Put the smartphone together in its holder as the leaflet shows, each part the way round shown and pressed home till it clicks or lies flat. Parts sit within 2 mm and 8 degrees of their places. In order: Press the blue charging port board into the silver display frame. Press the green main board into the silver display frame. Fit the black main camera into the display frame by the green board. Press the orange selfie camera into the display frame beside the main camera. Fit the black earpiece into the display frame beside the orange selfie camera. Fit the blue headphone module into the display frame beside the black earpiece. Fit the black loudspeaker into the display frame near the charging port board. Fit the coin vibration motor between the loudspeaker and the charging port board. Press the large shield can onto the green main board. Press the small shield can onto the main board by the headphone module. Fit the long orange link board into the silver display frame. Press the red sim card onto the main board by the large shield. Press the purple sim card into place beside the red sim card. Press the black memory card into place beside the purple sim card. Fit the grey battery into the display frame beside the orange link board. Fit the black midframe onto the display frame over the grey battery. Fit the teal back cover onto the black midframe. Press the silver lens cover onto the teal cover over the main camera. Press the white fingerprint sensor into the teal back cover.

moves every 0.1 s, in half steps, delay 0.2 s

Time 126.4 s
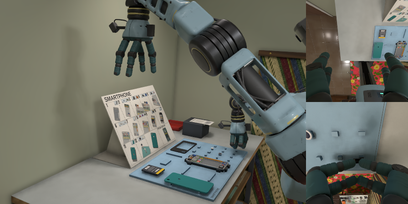C513 R602619571515599492550499587005t519490610i519511610m481507608r481493608e666556552 L489524462500600500549500587112t519566631i519434631m481434631r481566631e534506411

R370496400
R368498400500498500500
R372500401
R387500409
R404502422
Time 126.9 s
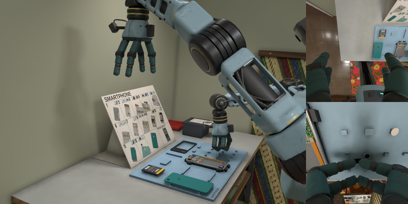C513 R576618553516598493549498587005t519490610i519511610m481507608r481493608e642547559 L489524462500600500549500587112t519566631i519434631m481434631r481566631e534506410

R429506442
R453510462
R475510478
hold
hold
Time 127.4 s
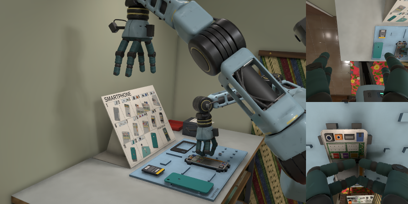C513 R562619542516598493549499587005t519490610i519511610m481507608r481493608e626545559 L489524462500600500549500587112t519566631i519434631m481434631r481566631e534506410

R499502498499500502500
hold
hold
R500508500
R500512500e494496498
R500516500e494494498
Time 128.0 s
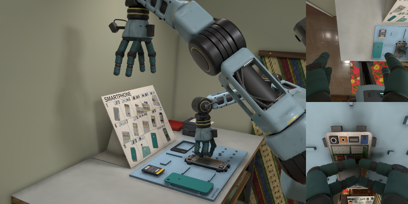C513 R561619541515599492549500587005t519490610i519511610m481507608r481493608e625545559 L489524462500600500549500587112t519566631i519434631m481434631r481566631e534506410

R500512500t500502499i500497498
R501510498t500501500i500499499
Rt500499500i500501500m500501500r500499500
R501504498t500496500i500504500m500504500r500496500
Rm500504500r500496500
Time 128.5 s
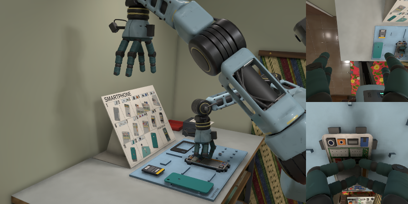C513 R561621541515599492549500587005t519490610i519511610m481507608r481493608e624545558 L489524461500600500549500587112t519566631i519434631m481434631r481566631e534506410

hold
Rt500497501i500503501
Ri500503501
Rt500497501
Ri500503502
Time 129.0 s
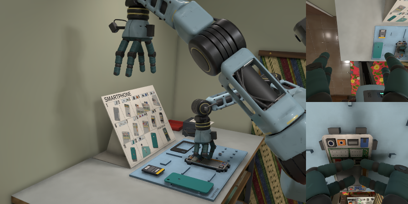C513 R560622542515599492549500587011t519487609i519514609m481511608r481489608e624545558 L489524462500600500549500587112t519566631i519434631m481434631r481566631e534506411

Ri500503502
Rt500497502i500503502
hold
Ri500503502
Ri500503502
hold
R505502497
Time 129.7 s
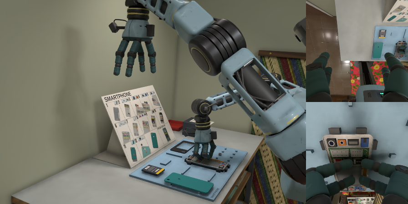C513 R560621541515599492549500587014t519485609i519515609m481511608r481489608e624545558 L489524461500600500549500587112t519566631i519434631m481434631r481566631e534506410

R509498496i500504503
R512494495t500505500i500496500m500496501r500504501
Ri500495499
Rt500506499i500494499m500496501r500504501
Rt500505499i500494499m500496500r500505500
Rt500505500i500495500m500496500r500504500
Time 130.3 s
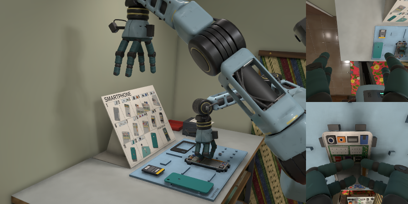C513 R562621541515599492549500587007t519489609i519512610m481508609r481492609e626545559 L489524462500600500549500587112t519566631i519434631m481434631r481566631e534506410

Rt500505500i500495500
R501502498t500501500i500499499m500498499r500502499
R501506498t500501498i500497497m500496497r500504497
R501510498t500502498i500497497r500505497
R502514499t500502499i500497498
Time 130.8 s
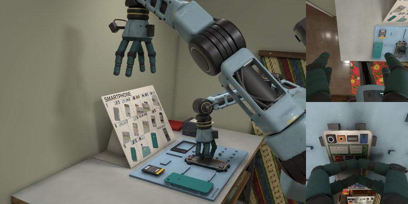C513 R562621541515599492549500587000t519494609i519508610m481506610r481494610e626545559 L489524462500600500549500587112t519566631i519434631m481434631r481566631e534506410

R502512499i500497499m500496498
R503510497t500503499i500495498m500493496r500507496
Rt500505497i500492495m500490493r500510493
Rt500505496i500490494m500489492r500511492
R502508499498500499500i500491494
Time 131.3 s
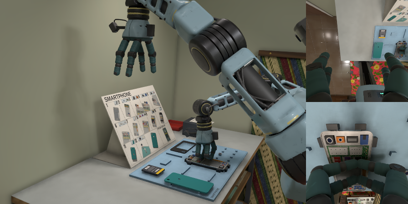C513 R562622541514599492549500587000t518495608i519507608m481506610r481495610e625545559 L489524461500600500549500587112t519566631i519434631m481434631r481566631e534506411

hold
hold
R502494499
R501480498i500492495m500490492r500510492
R492468491500500500500t500497502i500500501m500498498r500502498
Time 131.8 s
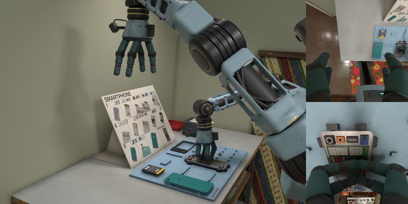C513 R562622541514599492549500587000t519495607i519506607m481506610r481495610e626545559 L489524461500600500549500587112t519566631i519434631m481434631r481566631e534506411

R477464485t500482508i500516508m500515506r500484506
R454474472503500503500t500474510i500528510m500528509r500471509
R434486462503500505500t500474508i500527509m500528508r500472508
R417494455504500507500i500518504
R410500451504500507500
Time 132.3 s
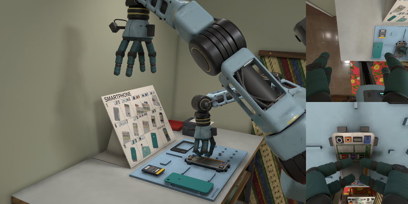C513 R557616539514599492549500587032t519475617i519523616m481522617r481477617e621543558 L489524462500600500549500587112t519566631i519434631m481434631r481566631e534506411

R407502448504500507500t500498500
R407502448504500509500
R407502448504500509500e413494454
R407502448504500509500e418500452
R405502448505500510500e418502445
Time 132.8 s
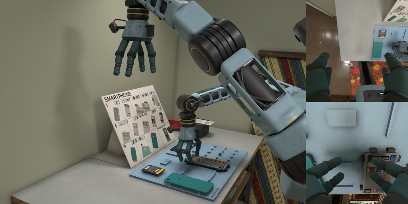C513 R538616529509599495549500587055t519464619i519535618m481536619r481465619e603543551 L489524462500600500549500587112t519566631i519434631m481434631r481566631e534506410

R405502448505500510500e423510443
R407502448505500510500e426510437
R410502451504500509500e431514435
R421504457504500509500e439514437
R433504464
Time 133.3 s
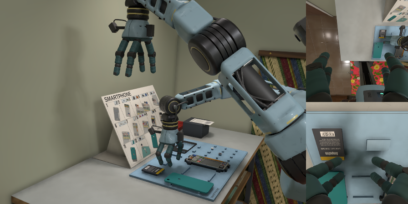C513 R518616519504600498549499587055t519464619i519536618m481536619r481465619e586544539 L489524461500600500549500587112t519566631i519434631m481434631r481566631e534506410

R451504474502500507500
R470506483
R484504491
hold
hold
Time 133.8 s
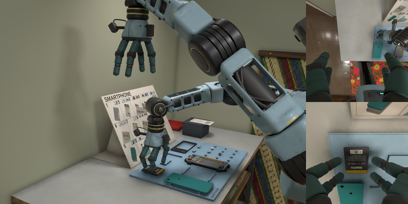C513 R506617513501600499549500587055t519464619i519536618m481536619r481465619e579547530 L489524461500600500549500587112t519566631i519434631m481434631r481566631e534506410

hold
hold
hold
hold
R504502501
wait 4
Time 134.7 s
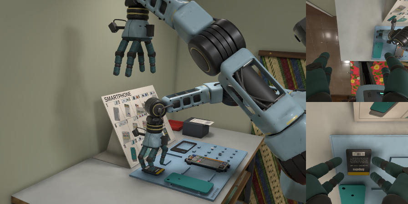C513 R506617513500600500549500587055t519464619i519536618m481536619r481465619e579547530 L489524461500600500549500587112t519566631i519434631m481434631r481566631e534506410

R504508501
R506514502502502501500
R505520504
R506518502
R504516501
Rt500503498i500498499m500498499r500501499
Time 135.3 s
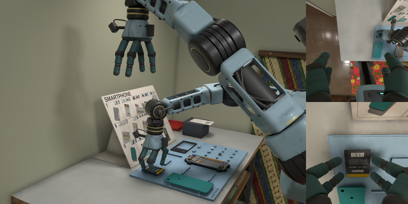C513 R506620513500600500550500587055t519464619i519536618m481536619r481465619e579548530 L489524461500600500549500587112t519566631i519434631m481434631r481566631e534506410

R502508501t500503499i500496499m500496499r500504499
R502508501t500506495i500493494m500493494r500507494
Rt500501499i500498499m500498499r500502499
R502506499t500504498i500495498m500495498r500505498
R502506499t500501500i500499500m500499500r500500499
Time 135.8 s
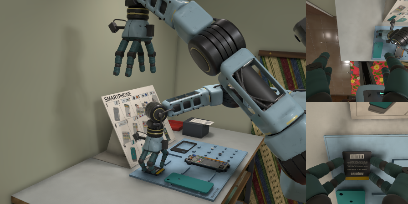C513 R506621514500600500550500587045t519469615i519530615m481531615r481470615e579549530 L489524461500600500549500587112t519566631i519434631m481434631r481566631e534506410

Rt500503498i500495498m500496498r500504498
Rt500504498i500493497m500493497r500507497
Rt500505498i500492497m500492497r500508497
Ri500493497
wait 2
R502500499
R502496499
R502492501
R502484501
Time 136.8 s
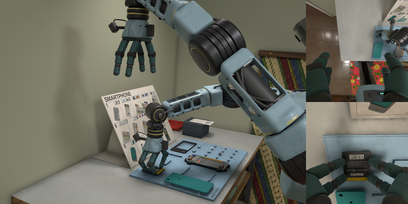C513 R506622514500600500550500587040t519471614i519528614m481528614r481472614e579549530 L489524461500600500549500587112t519566631i519434631m481434631r481566631e534506410

R508478500500508500500
R515472500500518500500
R525474501500534500500
R533480501500550500500
R541488503500562500500
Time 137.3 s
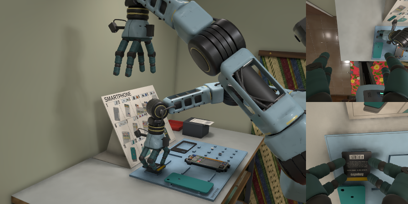C513 R508617514500600500557500582040t519471614i519528614m481528614r481472614e581546532 L489524461500600500549500587112t519566631i519434631m481434631r481566631e534506410

R545496502500570500500
R546498505498572499500
R544500506498572499500
R543500508499572498500e526478520
R543502508501572498500
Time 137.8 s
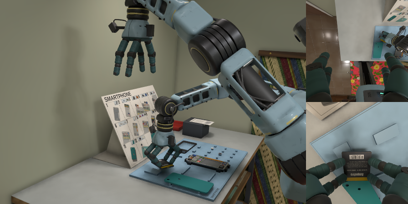C513 R516616515499600500588500547040t519471614i519528614m481528614r481472614e587542539 L489524461500600500549500587112t519566631i519434631m481434631r481566631e534506410

R543500508501572498500
R543502508501572498500
R543500510500572500500
R542502512500572500500
R544500515500572500500
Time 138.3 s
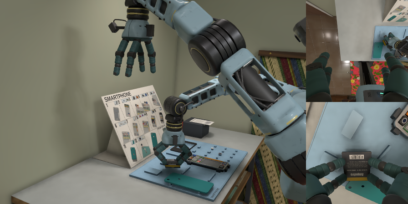C513 R525616517500600500600500496040t519471614i519528614m481528614r481472614e593538543 L489524461500600500549500587112t519566631i519434631m481434631r481566631e534506411

R544502515499572498500
R543500517499572498500
R543500517499572498500
R544500519500574500500e535482516
R546500520500572500500e537480515
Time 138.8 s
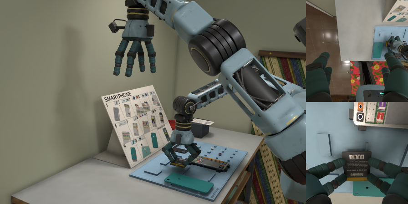C513 R534616520500600500585500447040t519471614i519528614m481528614r481472614e600535547 L489524461500600500549500587112t519566631i519434631m481434631r481566631e534506411

R546502520501572498500
R546502520501572498500e542498520
R548500522501572498500e545508523
R550502523500572500500e549512524
R550502523500572500500e552512523
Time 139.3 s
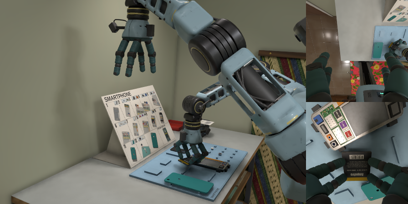C513 R543616524500600500547500412040t519471614i519528614m481528614r481472614e609533551 L489524461500600500549500587112t519566631i519434631m481434631r481566631e534506410

R552500523500572500500e557520525
R554500524501572498500
R554500522499572498500
R554502522499572498500e560522517
R552502521500570500500e560526515
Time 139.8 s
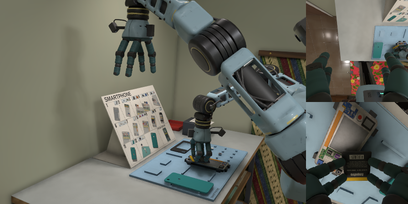C513 R554616529500600500497500400040t519471614i519528614m481528614r481472614e621537556 L489524462500600500549500587112t519566631i519434631m481434631r481566631e534506410

R546510520500562500500
R541518516501550498500
R531520509501536498500
R521516506501524498500
R512510501500514500500
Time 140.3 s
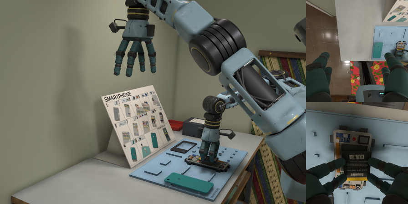C513 R563618533500600499456499410040t519471614i519528614m481528614r481472614e632542559 L489524462500600500549500587112t519566631i519434631m481434631r481566631e534506410

hold
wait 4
R499500498
hold
hold
hold
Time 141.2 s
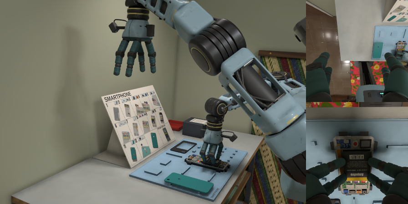C513 R564619534500600499451499413040t519471614i519528614m481528614r481472614e633542559 L489524462500600500549500587112t519566631i519434631m481434631r481566631e534506410

R501504496
R503508497
R503512497
R503510497
R503508497e498512501
Rt500503499i500495498m500495498r500505498e499514502
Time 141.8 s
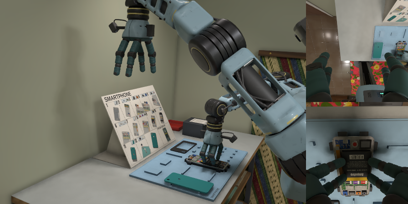C513 R564620534500600499451499413040t519471614i519528614m481528614r481472614e633543559 L489524462500600500549500587112t519566631i519434631m481434631r481566631e534506410

Rt500501499i500498499m500498499r500502499 Le502504509
R501502498t500498502i500502502m500502502r500498502
R501498498t500497503i500503503m500503503r500497503
R501496498
R501492498m500503502
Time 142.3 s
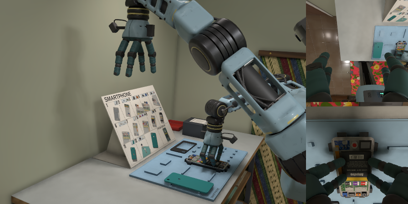C513 R564620533500600499451499413043t519470616i519529615m481529615r481470616e634545559 L489524462500600500549500587112t519566631i519434631m481434631r481566631e534506411

R501490498
Rt500499500i500501500m500501500r500499500
Ri500502500m500502500
Rt500499500r500498500
R501500498t500499500
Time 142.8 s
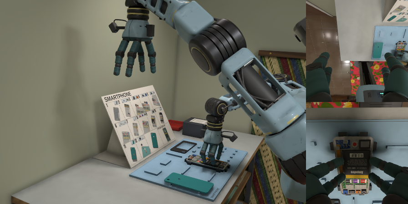C513 R564619533500600499451499413048t519467617i519532617m481532617r481468617e634545559 L489524462500600500549500587112t519566631i519434631m481434631r481566631e534506411

Ri500501500
Ri500501500
R502502499m500501500
R502504501502500499500
R502508501
R502508501
R502508499t500501499i500498499m500497499r500502499
R502508499t500504498i500494498m500494498r500506498
R501508498t500501500i500499500m500499500r500501500
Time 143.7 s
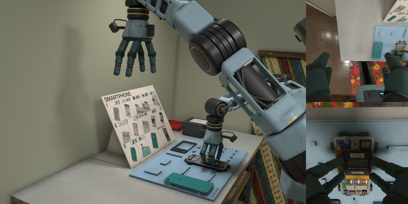C513 R565619534501600500451500413050t519467617i519533617m481533617r481467617e633545559 L489524462500600500549500587112t519566631i519434631m481434631r481566631e534506411

R501508498t500503499i500496498m500496498r500504498
Rt500504498i500494497m500494497r500506497
R501506498t500506498i500492497m500492497r500508497
Rt500504498i500494497m500493497r500507497
hold
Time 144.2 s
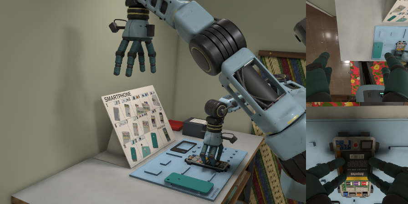C513 R565621534501600500451500413040t519471615i519528615m481528615r481472615e633545559 L489524461500600500549500587112t519566631i519434631m481434631r481566631e534506411

hold
Rt500502499i500497499m500497499r500503499
R501502498t500500501i500500501m500500501r500500501
R501500498t500498502i500502502m500502502r500498502
R501498498
R501496498
R502494499
R502490499
R502490499t500498500i500502500m500502500r500498500
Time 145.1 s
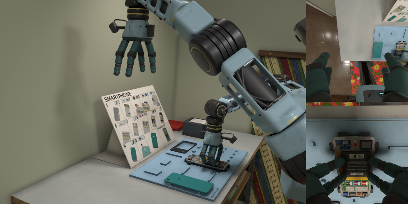C513 R564620534501600500451500413044t519470616i519530616m481530616r481470616e633545559 L489524462500600500549500587112t519566631i519434631m481434631r481566631e534506411

R501492498i500503500m500503500
Rt500498500r500498500
hold
Rr500499500
Rm500501500r500499500
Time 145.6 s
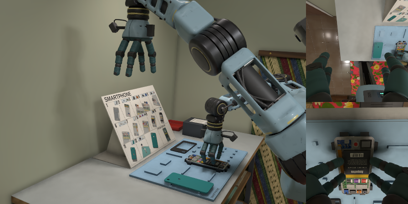C513 R565618534501600500451500413049t519467616i519532616m481532616r481468616e634545559 L489524462500600500549500587112t519566631i519434631m481434631r481566631e534506411

Ri500501500
R501496496
R501488496
R496484505500492500500t500494506i500506506m500506506r500494506
R491486518500482500500
R478490541500462500500e490488497
R464496569500436500500
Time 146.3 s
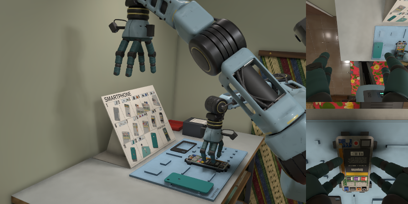C513 R564617534501600500453500412056t519464620i519536619m481536619r481464619e634544559 L489524462500600500549500587112t519566631i519434631m481434631r481566631e534506411

R453500593500414500500
R447500605501400502500
R447500612501394502500
R448500616501392502500
R452502617502392501500
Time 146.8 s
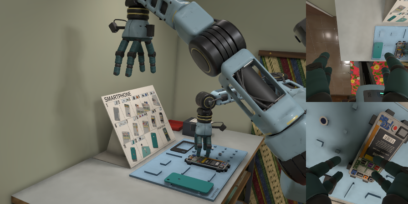C513 R555616553500600499510499401061t519461622i519539622m481539622r481461622e629544559 L489524462500600500549500587112t519566631i519434631m481434631r481566631e534506411

R454502616502394501500
R459502607501402502500
R465500594503414503500e443506488
R475504574503434503500
R483508551504452501500
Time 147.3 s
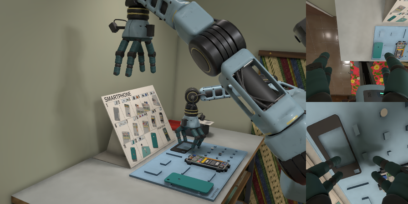C513 R546616577501600498574498433061t519461622i519539622m481539622r481461622e618547557 L489524462500600500549500587112t519566631i519434631m481434631r481566631e534506411

R489512530504472501500
hold
hold
R500502500502498501500
hold
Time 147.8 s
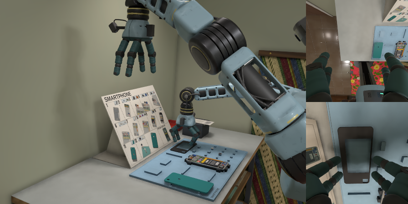C513 R543617584500600500587500450061t519461622i519539622m481539622r481461622e613548556 L489524462500600500549500587112t519566631i519434631m481434631r481566631e534505410

hold
hold
R502512499
R502522499
R502528499
R501528498
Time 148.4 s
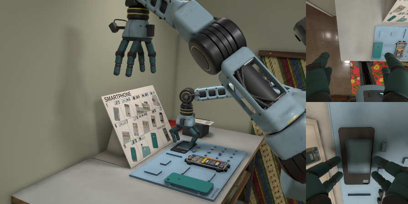C513 R543619584500600500587500451061t519461622i519539622m481539622r481461622e613549556 L489524462500600500549500587112t519566631i519434631m481434631r481566631e534505410

R501522498
R501516498t500505495i500495495m500495495r500505495
R501512498t500502500i500496500m500496500r500504500
Rt500505499i500492498m500492498r500508498
R501510498t500506499i500489498m500489498r500511498
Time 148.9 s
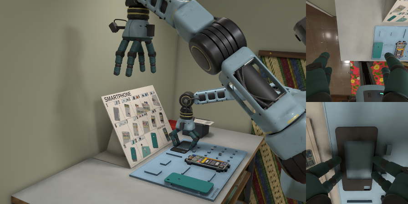C513 R543622584500600500587500451056t519464620i519537620m481537620r481463620e612550556 L489524461500600500549500587112t519566631i519434631m481434631r481566631e534505410

Ri500490497r500510497
Rt500506498m500490497
hold
R502510499
hold
R502506499
R502496499
R502488499
R502480499
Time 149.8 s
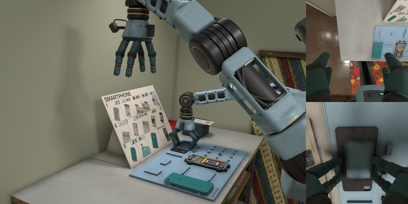C513 R543622584500600500587500451056t519464619i519536619m481536619r481464619e612550556 L489524461500600500549500587112t519566631i519434631m481434631r481566631e534506410

R502472494500502500500
R504466487500508500500
R507466477500518500500
R510472465500530500500
R515480456500538500500
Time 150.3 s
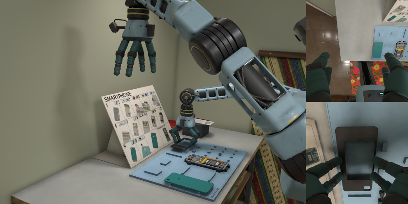C513 R543617583500600500585500447056t519464619i519536619m481536619r481464620e614548556 L489524462500600500549500587112t519566631i519434631m481434631r481566631e534505410

R515488448500544500500
R518494445500548500500
R518498445498550499500
R518500445498550499500
R518502445498550499500
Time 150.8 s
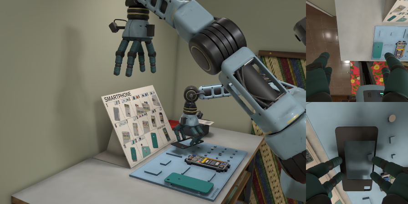C513 R546614573500600501565501424056t519464619i519536619m481536619r481464620e620545558 L489524462500600500549500587112t519566631i519434631m481434631r481566631e534505410

R518502445498548499500e518488501
R520502445498548499500
R520500445500548500500
R521500448500550500500
R521500448498550499500
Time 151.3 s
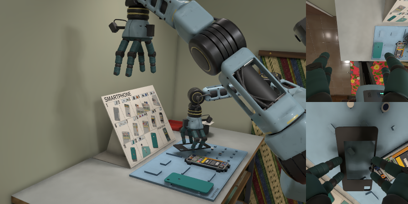C513 R550614563500600500534500406056t519464619i519536619m481536619r481464620e625544558 L489524462500600500549500587112t519566631i519434631m481434631r481566631e534506411

R521500448498550499500
R521500448498550499500
R524502446500550500500
R524502446498548499500
R524502446498548499500
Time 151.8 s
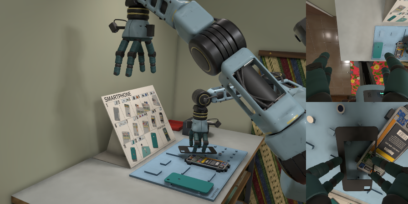C513 R554614552500600500499500400056t519464619i519536619m481536619r481464620e629543559 L489524462500600500549500587112t519566631i519434631m481434631r481566631e534506411

R523500448498548499500
R525500449501548498500e506492500
R524504453501544498500e504490499
R520512458498538499500
R516516465498530499500
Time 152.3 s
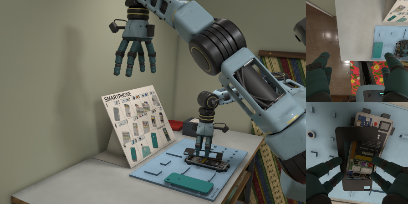C513 R559614542500600501465501406056t519464619i519536619m481536619r481464620e631543559 L489524462500600500549500587112t519566631i519434631m481434631r481566631e534505410

R511516476498522499500
R508512486500514500500
R505506491
R504504495500502500500
R501502496
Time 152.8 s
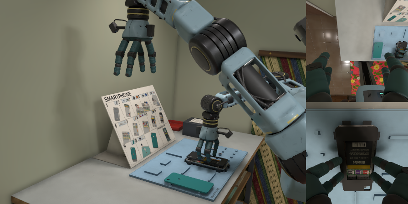C513 R561617537500600500451500413056t519464619i519536619m481536619r481464620e632543559 L489524462500600500549500587112t519566631i519434631m481434631r481566631e534505410

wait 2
R502504499
R502508501
R502510501
R502510501
hold
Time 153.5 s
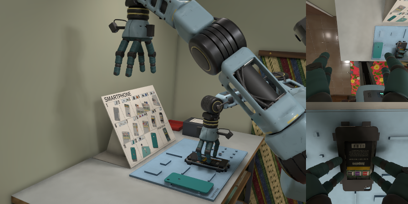C513 R561618537500600500451500413056t519464619i519536619m481536619r481464620e631543559 L489524462500600500549500587112t519566631i519434631m481434631r481566631e534505410

R501506498
R501508498
R501514498
R501518498
R501522498
